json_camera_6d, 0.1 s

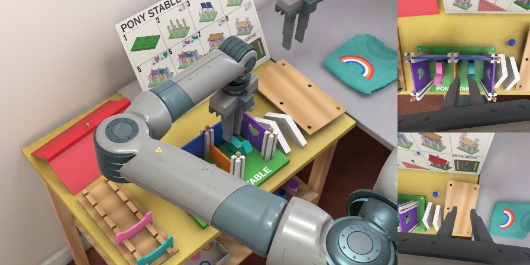R 259 -253 1486, 1 63 78, 79 -47 38, 37. L 82 0 1353, 1 63 78, 64 -60 48, 21. Base. Camera 1908, 0 -63 -78
{"right": {"position": [0.259, -0.253, 1.486], "rotation": [-0.607, -0.615, 0.503, 0.795, -0.474, 0.379], "gripper": 0.037}, "left": {"position": [0.082, 0.000, 1.353], "rotation": [-0.765, -0.497, 0.410, 0.644, -0.597, 0.479], "gripper": 0.021}, "base": [0.000, 0.000, 0.000]}

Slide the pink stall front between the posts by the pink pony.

{"right": {"position": [0.259, -0.253, 1.486], "rotation": [-0.607, -0.615, 0.503, 0.795, -0.475, 0.379], "gripper": 0.037}, "left": {"position": [0.048, 0.024, 1.330], "rotation": [-0.890, -0.350, 0.292, 0.455, -0.693, 0.559], "gripper": 0.019}, "base": [0.000, 0.000, 0.000]}
